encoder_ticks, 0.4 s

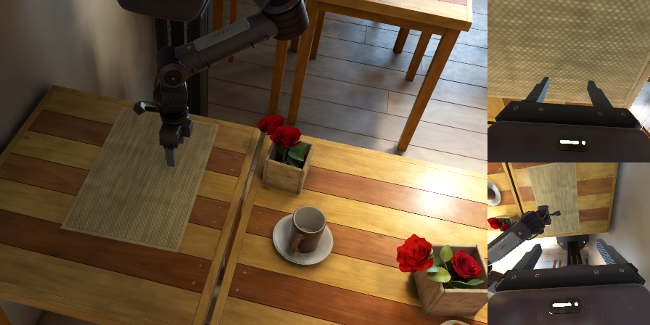R joints 170 -8 -145 74 -16 94 -160, 440 24 1318, 0 0 -100, 0 -100 0, 110. L joints 100 37 -116 104 -68 3 67, 460 165 842, 0 0 -100, -100 -3 0, 76. Torso joints 696. Camera 1345 498 1892, -65 -11 -76, -23 97 6
3986,1953,399,2885,1866,3116,227,110,3183,2472,727,3227,1269,2078,2810,76,696

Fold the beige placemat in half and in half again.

3984,1952,399,2884,1866,3115,226,110,3177,2445,746,3420,1256,2010,3019,37,696
